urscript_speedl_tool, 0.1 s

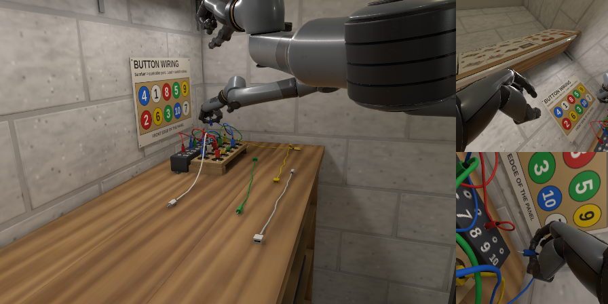R -82 248 1391, -4 84 54, -97 -16 16, 0, tips 15 35 107, 25 55 109, 6 45 63, -14 43 56. L -41 -63 818, -46 58 68, 32 82 -48, 12, tips 16 -27 124, 25 -66 125, 6 -44 75, -13 -40 67. Base. Camera 1226, -1 27 96, 100 2 0

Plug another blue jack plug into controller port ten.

speedl(in_tool([0.038, -0.001, 0.069, 0.00, 0.00, 0.00]), a=5) # right
rq_move(255) # right
set_thumb([0.000, 0.000, 0.000]) # right
set_index([0.000, 0.000, 0.000]) # right
set_middle([0.000, 0.000, 0.000]) # right
set_ring([0.000, 0.000, 0.000]) # right
speedl(in_tool([0.000, 0.000, 0.000, 0.00, 0.00, 0.00]), a=5) # left
rq_move(223) # left
set_thumb([0.000, 0.000, 0.000]) # left
set_index([0.000, 0.000, 0.000]) # left
set_middle([0.000, 0.000, 0.000]) # left
set_ring([0.000, 0.000, 0.000]) # left
set_base([0.000, 0.000, 0.00])
